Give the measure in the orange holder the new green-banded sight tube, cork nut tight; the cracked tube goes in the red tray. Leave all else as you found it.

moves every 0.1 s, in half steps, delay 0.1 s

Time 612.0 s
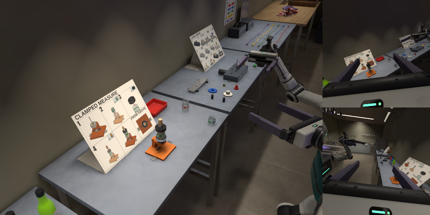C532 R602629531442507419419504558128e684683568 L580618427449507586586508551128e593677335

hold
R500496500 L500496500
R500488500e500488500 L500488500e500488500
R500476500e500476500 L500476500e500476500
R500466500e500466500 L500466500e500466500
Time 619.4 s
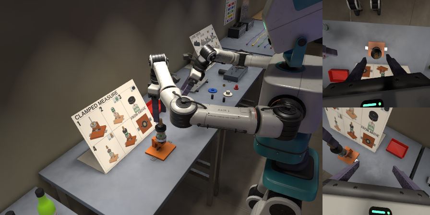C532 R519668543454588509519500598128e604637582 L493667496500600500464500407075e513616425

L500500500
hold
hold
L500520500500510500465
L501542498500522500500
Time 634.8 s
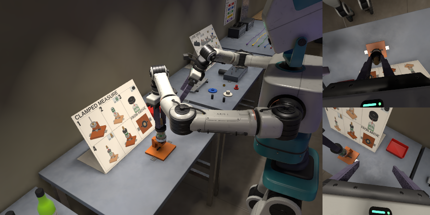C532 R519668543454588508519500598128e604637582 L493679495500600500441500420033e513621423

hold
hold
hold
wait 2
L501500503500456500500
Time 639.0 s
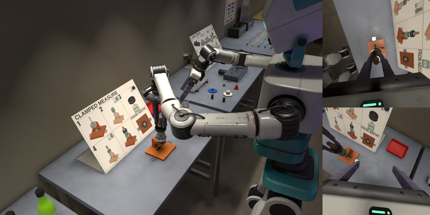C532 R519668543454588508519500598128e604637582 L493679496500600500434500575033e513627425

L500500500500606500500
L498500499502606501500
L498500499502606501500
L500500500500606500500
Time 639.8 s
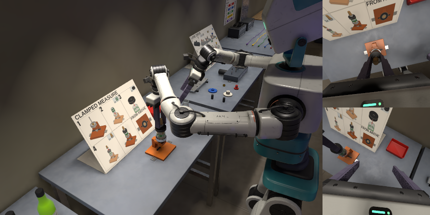C532 R519668543454588509519500598128e604637582 L493679495500600500583500555033e513624424

L500500500500606500500
L500500500500606500500
L500500500500606500500
L500500500500606500500
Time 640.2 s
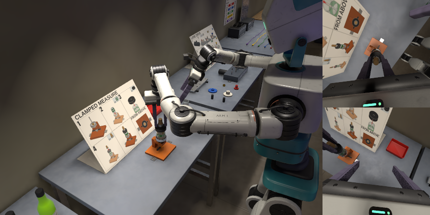C532 R519668543454588508519500598128e604637582 L493679495500600500599500488033e513623424

L500500500500606500500
L500500500500606500500
L500500500500606500500
L500500500500606500500
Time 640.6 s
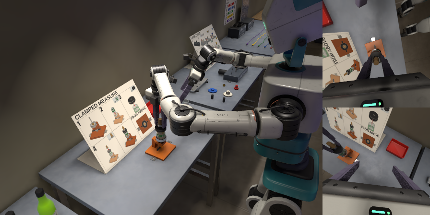C532 R519668543454588508519500598128e604637582 L493679495500600500560500420033e513622423

L500502500500606500500
L500502500500606500500
L500500500500606500500
L500498500500606500500
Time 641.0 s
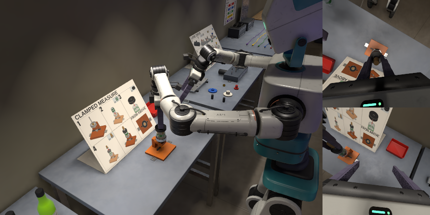C532 R519668543454588508519500598128e604637582 L493679495500600500474501403033e513622423

L500500500500600500500
L500500500500562500500
L500500500500522500500
hold
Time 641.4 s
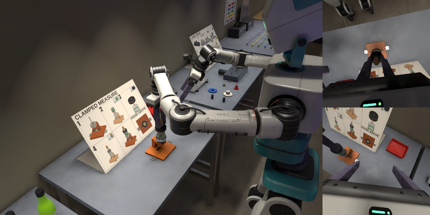C532 R519668543454588508519500598128e604637582 L493679495500600501440501420033e513621423

L500500500499500502467
hold
hold
hold
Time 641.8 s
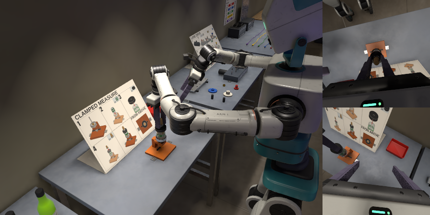C532 R519668543454588508519500598128e604637582 L493679495500600500440500420033e513621423

hold
hold
hold
hold
L501500503501454498500
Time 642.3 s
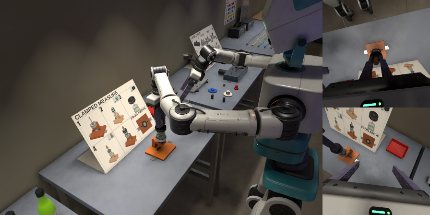C532 R519668543454588509519500598128e604637582 L493679495499600500440500420024e513621423

L501500503501410498500
L502500501500396500500
L502500501500394500500
L502500501501394498500
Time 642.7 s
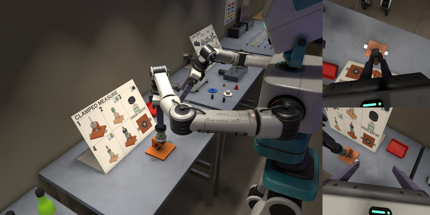C532 R519668543454588509519500598128e604637582 L493679495500600500509500400024e513622424

L502500501501394498500
L502500501500394500500
L502500501500394500500
L502500501500394500500
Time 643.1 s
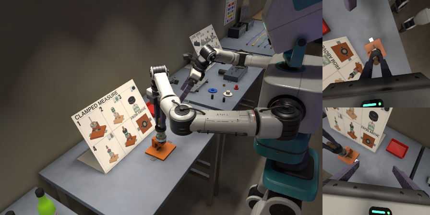C532 R519668543454588509519500598128e604637582 L493679495500600500578500438024e513622424

L502500501500394500500
L502500501502392501500
L502500501500392500500
L502500501500394500500
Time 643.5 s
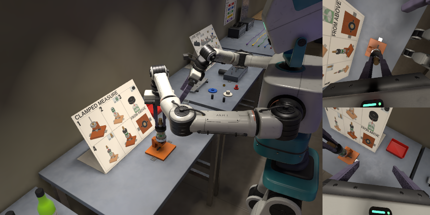C532 R519668543454588509519500598128e604637582 L493679495500600500599500514024e513623424

L502500501500394500500
L502500501500394500500
L502500501500394500500
L502500501500394500500
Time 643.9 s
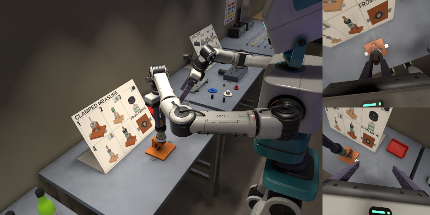C532 R519668543454588509519500598128e604637582 L493679495500600500559500581024e513624424

L502500501500394500500
L502500501500394500500e501510503
L502500501500394500500
L502500501500394500500
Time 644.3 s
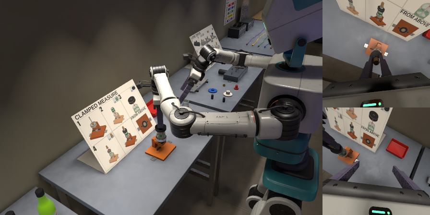C532 R519668543454588509519500598128e604637582 L493679495500600500473500596024e513626424

L502500501500394500500
L502500501500394500500
L502500501500394500500
L502500501500394500500
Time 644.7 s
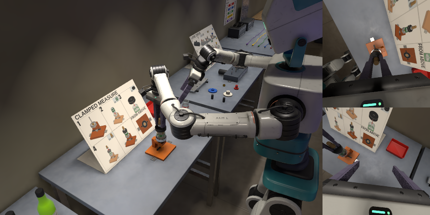C532 R519668543454588509519500598128e604637582 L493679495500600500417500556024e513627424

L502500501500400500510
L502500501500438500509
hold
L501500503500498500500
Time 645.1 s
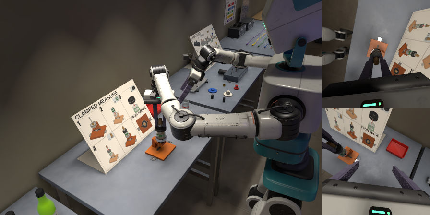C532 R519668543454588509519500598128e604637582 L493679495500600500401500511030e513628425

hold
hold
L499498497500508500500
L501498498500544500500
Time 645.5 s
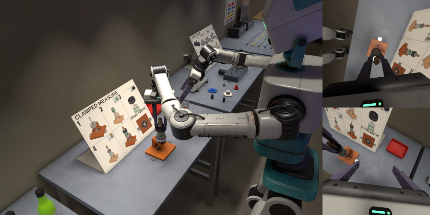C532 R519668543454588508519500598128e604637582 L493679496500600500401500513033e513628425

L500500500500584500500
L500502500500604500500
L498500499500606500500
L498500499500606500500
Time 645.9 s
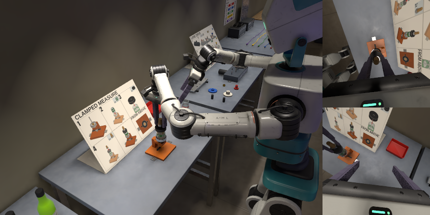C532 R519668543454588508519500598128e604637582 L493679495500600500434500575033e513626424

L500500500500606500500
L500500500500606500500
L500500500500606500500
L500500500502606501500
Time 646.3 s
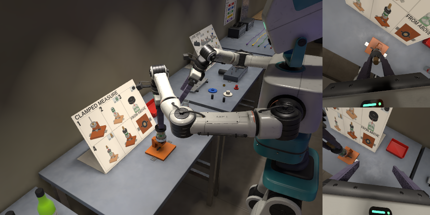C532 R519668543454588508519500598128e604637582 L493679495500600500508500600033e513625424

L500500500502606501500
L500500500500606500500
L500500500500606500500
L500500500500606500500
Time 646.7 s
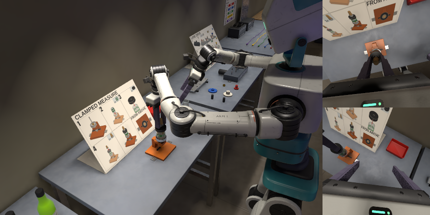C532 R519668543454588508519500598128e604637582 L493679495500600500577500563033e513624424

L500500500500606500500
L500500500500606500500
L500500500500606500500
L500500500500606500500
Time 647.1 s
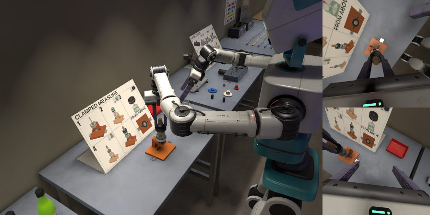C532 R519668543454588508519500598128e604637582 L493679495500600500599500488033e513623424

L500500500500606500500
L500500500500606500500
L500500500500606500500
L500500500500606500500
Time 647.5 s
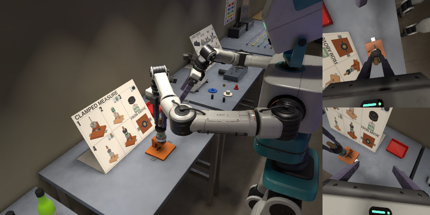C532 R519668543454588508519500598128e604637582 L493679495500600500560500420033e513622423

L500500500500606500500
L500500500500606500500
L500498500500606500500
L500498500500606500500
